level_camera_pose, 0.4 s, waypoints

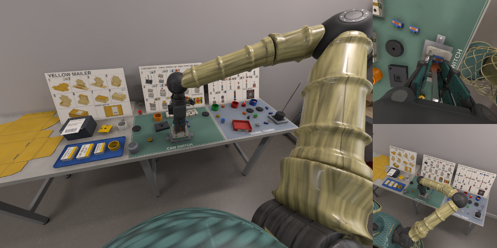R -35 438 474, 0 100 -1, 22 -1 -98, 23. Base. Camera 517, 0 66 75, 100 0 0
R491609369500600499522499402023 B500500500

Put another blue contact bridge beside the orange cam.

R491609369500600499523499403038
